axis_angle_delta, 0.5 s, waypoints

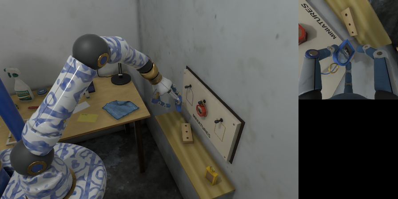R 522 384 182, 53 2 -85, -47 84 -28, 54, tips 0 -36 146, 28 16 146, -31 19 147. Base. Camera 395 -403 820, 1 79 -62, 100 -5 -4

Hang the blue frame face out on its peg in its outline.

position: 0.9 -1.2 3.2; rotation: 0.05 -0.12 0.99 12.8; gripper: 4.0; thumb: 0.0 0.2 -0.1; index: 0.1 0.1 0.0; middle: 0.3 -0.5 -0.1
base: 0.0 0.0 0.0
